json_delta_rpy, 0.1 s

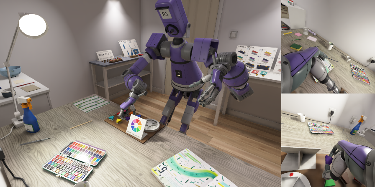R 560 -39 799, 11 22 -97, 91 -41 1, 15, tips 17 26 106, 17 67 108, 6 44 70, -10 40 62. L 483 324 1057, 47 -62 -62, -69 -70 18, 96, tips 15 12 123, 21 -106 124, 4 -106 125, -13 -107 122. Base. Camera 1134 571 1342, -69 -61 -40, -66 75 -1

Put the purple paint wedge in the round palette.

{"right": {"position": {"x": -8.0, "y": 2.7, "z": 0.2}, "rotation": {"roll": 0.1, "pitch": 0.1, "yaw": 4.1}, "grip": 0.00, "middle": {"middle_x": 0.0, "middle_y": 0.0, "middle_z": -1.2}}}
